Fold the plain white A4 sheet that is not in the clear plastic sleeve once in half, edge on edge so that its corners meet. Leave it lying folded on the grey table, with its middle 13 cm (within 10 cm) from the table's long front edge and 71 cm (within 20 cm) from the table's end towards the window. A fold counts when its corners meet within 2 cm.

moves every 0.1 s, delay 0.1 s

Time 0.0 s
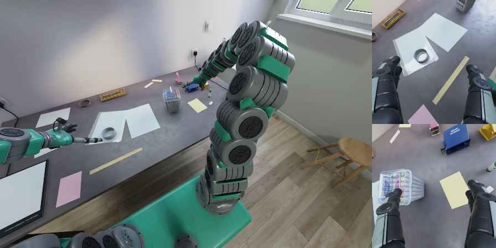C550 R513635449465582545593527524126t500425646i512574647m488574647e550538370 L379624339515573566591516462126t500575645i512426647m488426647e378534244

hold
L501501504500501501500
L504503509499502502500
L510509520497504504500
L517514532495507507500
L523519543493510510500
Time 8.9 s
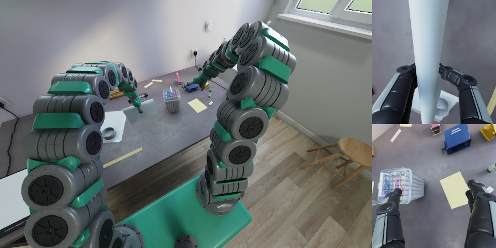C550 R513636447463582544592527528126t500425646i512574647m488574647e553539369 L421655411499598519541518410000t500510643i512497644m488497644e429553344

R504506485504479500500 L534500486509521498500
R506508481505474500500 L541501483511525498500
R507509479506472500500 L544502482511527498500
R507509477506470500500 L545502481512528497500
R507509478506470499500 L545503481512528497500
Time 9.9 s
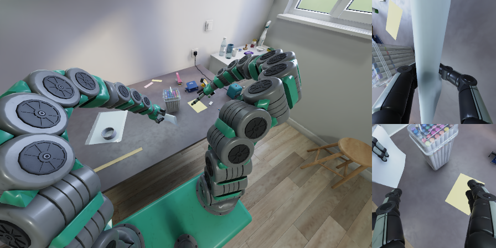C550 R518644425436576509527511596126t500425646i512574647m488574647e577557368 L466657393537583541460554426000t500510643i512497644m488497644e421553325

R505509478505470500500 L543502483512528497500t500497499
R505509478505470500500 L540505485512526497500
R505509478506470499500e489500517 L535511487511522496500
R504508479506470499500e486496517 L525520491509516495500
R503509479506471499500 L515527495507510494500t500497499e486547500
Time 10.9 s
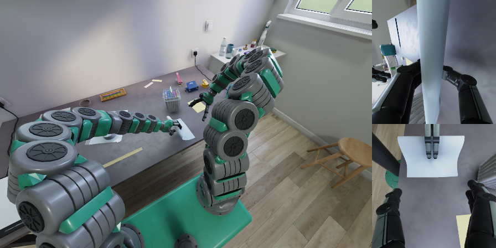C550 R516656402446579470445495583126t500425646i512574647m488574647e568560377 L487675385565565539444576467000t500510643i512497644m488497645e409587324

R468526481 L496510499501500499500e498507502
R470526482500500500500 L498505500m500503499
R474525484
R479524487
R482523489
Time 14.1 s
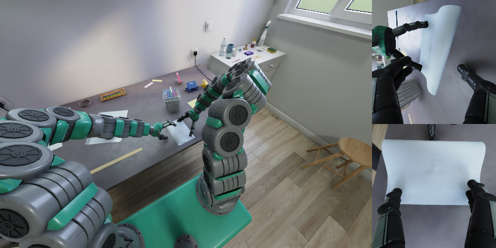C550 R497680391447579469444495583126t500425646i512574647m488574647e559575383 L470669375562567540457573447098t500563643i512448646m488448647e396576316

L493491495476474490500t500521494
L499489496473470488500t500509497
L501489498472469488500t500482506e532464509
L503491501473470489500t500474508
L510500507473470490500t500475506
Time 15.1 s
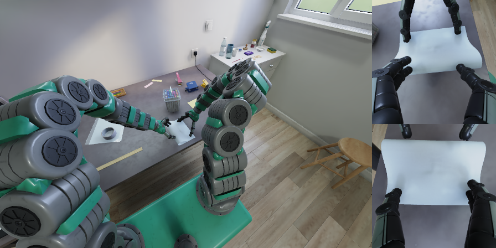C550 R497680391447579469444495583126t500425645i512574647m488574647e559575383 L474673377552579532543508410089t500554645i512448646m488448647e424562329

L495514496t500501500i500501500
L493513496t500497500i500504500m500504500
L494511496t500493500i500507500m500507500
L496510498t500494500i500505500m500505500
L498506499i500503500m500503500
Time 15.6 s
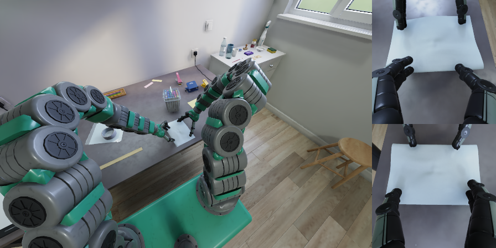C550 R497680391447579469444495583126t500425645i512574647m488574647e559575383 L472679376552579532544507410080t500549645i512453646m488452647e418568330

L499502500i500502500m500502500
L498496502t500499500i500501500
Rt500502501 L496490506i500501500
L492488515i500501500m500502500
L489492521
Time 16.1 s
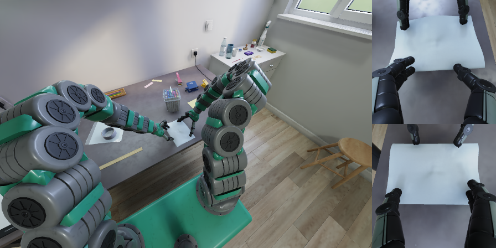C550 R497680391447579469444495583126t500425645i512574647m488574647e559575383 L470676379552579532544508410077t500548645i512454646m488454647e421564331

L491502518t500505500i500494500m500494500
Rm500499501 L494510511i500493500
L497512504
L498509501
Rm500499500 L499505500
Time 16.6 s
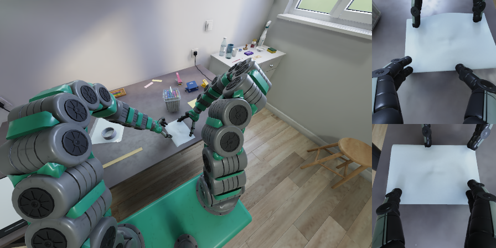C550 R497680391447579469444495583126t500425646i512574647m488574647e559575383 L467679384552579532543507410088t500553645i512448646m488449647e421567335

L500502499
L501495496t500501501
L504488492m500499500
L511486484501500500500
L516490476e500490483
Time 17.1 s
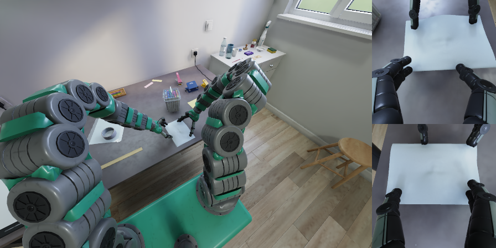C550 R497680391447579469444495583126t500425646i512574647m488574647e559575383 L469675380552579532544508410089t500554646i512448646m488448647e420564331

L519497471
L519502470t500499499
L514507479
L508512487
L502512494
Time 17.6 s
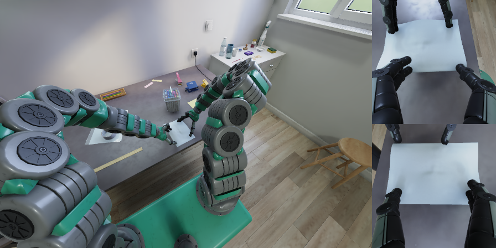C550 R497680391447579469444495583126t500425646i512574647m488574647e559575383 L476677368552579533544508410088t500553645i512448646m488448647e414569324

L499510498
L498506500
L499503500t500500501
Lt500501501m500501500
Rt500501500
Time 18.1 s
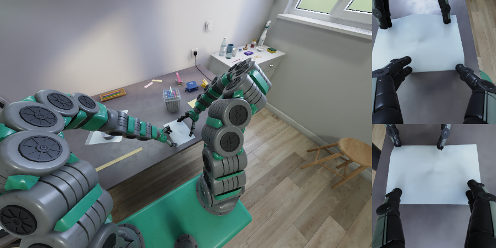C550 R497680391447579469444495583126t500425646i512574647m488574647e559575383 L476679367553579532544507410088t500552645i512448646m488447646e413571325

L499502501
R500501500 L499499501
R500499500 L498493500t500502500
R500493500 L497483499
R501485500 L494475498
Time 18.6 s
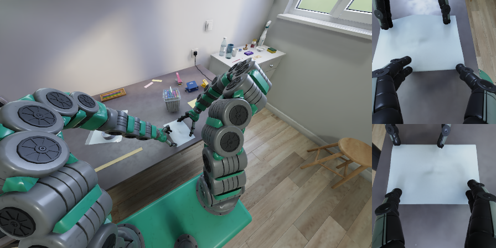C550 R497679391447579469444495583126t500426645i512574647m488574647e559574382 L475676367552579532544508410089t500554646i512448646m488448647e414567323

R504478502t500499500 L487470494t500499500
R508473505 L479466490t500499500
R516468510 L472463487
R523466514 L469464484
R528467518 L469465484e508464474
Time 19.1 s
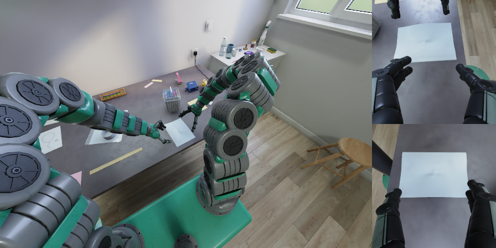C550 R503664395447579470444494583126t500424645i512574647m488574647e563564378 L465658362552579533544509411088t500553646i512448646m488448647e417547312

R530468518 L471468485
R529469517 L478475488
R527470517 L485484492
R520477512 L492493496
R513486509
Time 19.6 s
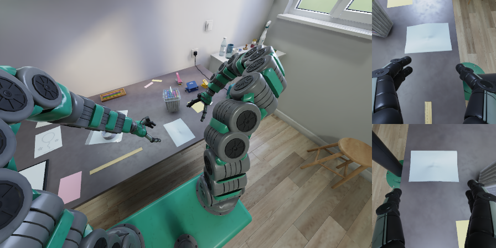C550 R517649403446579470445494583126t500424645i512574647m488574647e568556375 L454647357552579533544508410088t500553646i512448646m488448647e419537304

R505494503
hold
hold
hold
hold
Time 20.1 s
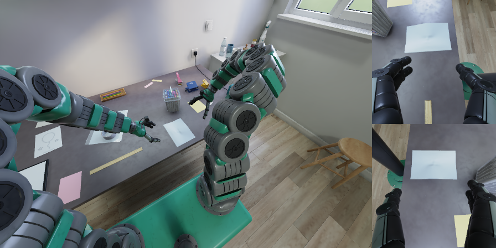C550 R518647404447579469444495583126t500424645i512574647m488574647e568555376 L454647357552579532544508410088t500553646i512448646m488448647e419537304

hold
hold
hold
hold
hold
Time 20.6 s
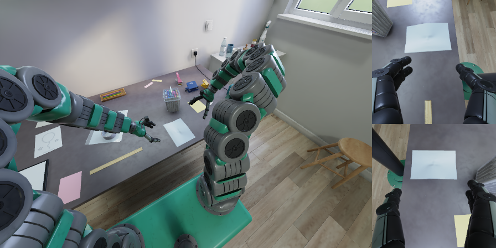C550 R518647404447579469444495583126t500424645i512574647m488574647e568555376 L454647357552579532544508410088t500553646i512448646m488448647e419537304

done
